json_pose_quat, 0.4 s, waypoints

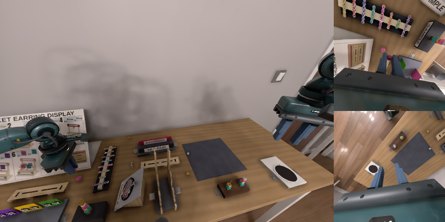R 350 -373 300, 1 0 -100, 42 91 0, 31. L 396 362 114, 0 1 -100, -97 -25 -1, 14. Base. Camera 119 -4 542, 86 -3 -52, -4 -100 0
{"right": {"position": [0.350, -0.373, 0.300], "rotation": [0.002, 0.216, 0.976, 0.002], "gripper": 0.031}, "left": {"position": [0.396, 0.362, 0.114], "rotation": [0.005, -0.790, 0.613, 0.001], "gripper": 0.014}, "base": [0.000, 0.000, 0.000]}

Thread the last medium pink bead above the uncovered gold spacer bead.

{"right": {"gripper": 0.032}, "left": {"position": [0.406, 0.304, 0.117], "rotation": [0.003, -0.790, 0.613, 0.000], "gripper": 0.011}}
